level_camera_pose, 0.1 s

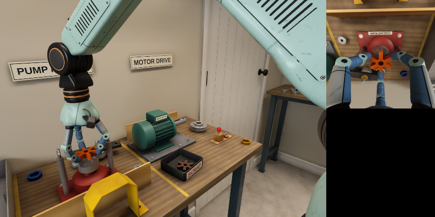R -220 274 459, 0 100 0, -99 0 -15, 51, tips 0 -33 146, 30 17 146, -29 17 146. Base. Camera 390, -1 31 95, 100 2 0
R445569365500600500401500485051t500500500i500500500m500500500 B500500500

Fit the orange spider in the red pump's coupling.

R445569365500600500401499485036t500512496i484491494m516491494
